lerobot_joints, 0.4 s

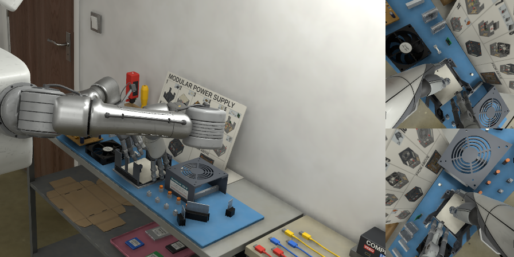R joints 74 51 -84 102 -105 44 -22, 588 -10 122, 16 89 -44, 26 -46 -85, 59, tips 26 89 116, 37 158 100, 6 170 105, -25 160 101. L joints 39 33 -47 121 47 -81 160, 587 -7 125, 16 -89 -42, -27 -45 85, 57, tips 26 -88 116, 37 -156 103, 6 -167 105, -25 -160 100. Torso joints 782. Base. Camera -435 -1270 922, 64 65 -41, 74 -67 9
{"right_j1.pos": 73.7, "right_j2.pos": 51.0, "right_j3.pos": -83.8, "right_j4.pos": 102.3, "right_j5.pos": -105.2, "right_j6.pos": 43.8, "right_j7.pos": -21.7, "right_grip.pos": 57, "right_thumb_x.pos": 26.4, "right_thumb_y.pos": 88.5, "right_thumb_z.pos": 115.7, "right_index_x.pos": 36.7, "right_index_y.pos": 157.9, "right_index_z.pos": 100.5, "right_middle_x.pos": 6.1, "right_middle_y.pos": 169.5, "right_middle_z.pos": 105.3, "right_ring_x.pos": -24.6, "right_ring_y.pos": 159.9, "right_ring_z.pos": 100.9, "left_j1.pos": 38.6, "left_j2.pos": 33.3, "left_j3.pos": -46.8, "left_j4.pos": 121.4, "left_j5.pos": 46.7, "left_j6.pos": -81.0, "left_j7.pos": 160.4, "left_grip.pos": 55, "left_thumb_x.pos": 26.4, "left_thumb_y.pos": -88.4, "left_thumb_z.pos": 116.2, "left_index_x.pos": 37.0, "left_index_y.pos": -156.3, "left_index_z.pos": 102.6, "left_middle_x.pos": 6.0, "left_middle_y.pos": -167.4, "left_middle_z.pos": 105.0, "left_ring_x.pos": -25.3, "left_ring_y.pos": -160.4, "left_ring_z.pos": 100.1, "t1.pos": 781.7, "forward.pos": 0.0, "left.pos": 0.0, "turn_left.pos": 0.0}

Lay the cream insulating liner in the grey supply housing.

{"right_j1.pos": 74.9, "right_j2.pos": 51.8, "right_j3.pos": -83.0, "right_j4.pos": 103.3, "right_j5.pos": -103.9, "right_j6.pos": 45.0, "right_j7.pos": -21.7, "right_grip.pos": 57, "right_thumb_x.pos": 26.4, "right_thumb_y.pos": 88.0, "right_thumb_z.pos": 116.4, "right_index_x.pos": 36.8, "right_index_y.pos": 158.3, "right_index_z.pos": 100.7, "right_middle_x.pos": 6.1, "right_middle_y.pos": 169.3, "right_middle_z.pos": 105.6, "right_ring_x.pos": -24.6, "right_ring_y.pos": 160.3, "right_ring_z.pos": 99.6, "left_j1.pos": 40.0, "left_j2.pos": 33.7, "left_j3.pos": -45.9, "left_j4.pos": 122.7, "left_j5.pos": 48.2, "left_j6.pos": -83.7, "left_j7.pos": 161.7, "left_grip.pos": 60, "left_thumb_x.pos": 26.3, "left_thumb_y.pos": -88.4, "left_thumb_z.pos": 115.9, "left_index_x.pos": 37.3, "left_index_y.pos": -157.5, "left_index_z.pos": 100.4, "left_middle_x.pos": 4.0, "left_middle_y.pos": -176.7, "left_middle_z.pos": 93.4, "left_ring_x.pos": -25.3, "left_ring_y.pos": -160.4, "left_ring_z.pos": 100.3, "t1.pos": 781.7, "forward.pos": 0.0, "left.pos": 0.0, "turn_left.pos": 0.0}
